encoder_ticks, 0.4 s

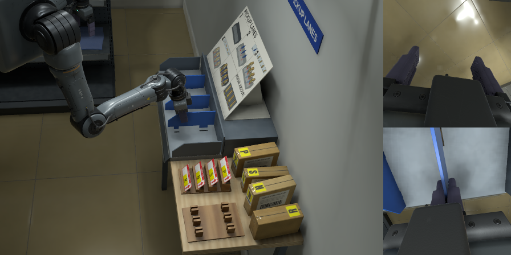R joints 1 7 8 94 3 -85 30, 467 -379 100, 17 -15 -97, -65 -76 0, 8. L joints 22 0 18 79 -35 -102 18, 536 315 154, 0 0 -100, 0 -100 0, 94. Torso joints 637. Base. Camera -573 -1225 1397, 56 43 -71, 66 -75 7
2054,2128,2139,3120,2088,1083,2385,8,2293,2046,2252,2949,1652,890,2248,94,637,0,0,2048

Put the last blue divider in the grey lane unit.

2054,2127,2142,3099,2087,1106,2382,0,2293,2045,2252,2949,1652,890,2248,94,637,0,0,2048
